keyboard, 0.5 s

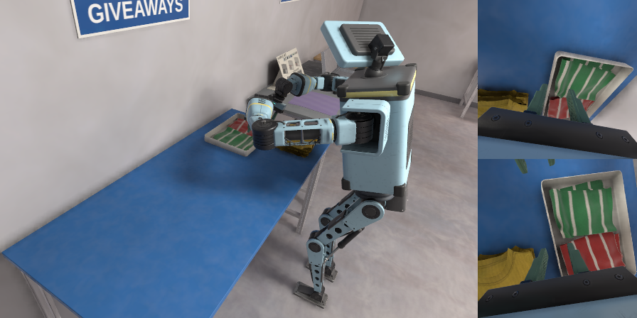R 216 746 1519, -32 94 -13, -84 -22 49, 39. L 135 749 1378, -4 94 33, -85 -21 49, 38. Base. Camera 1694, 4 56 83, 100 -8 0

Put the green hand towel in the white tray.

R> d1 r2 L> r3
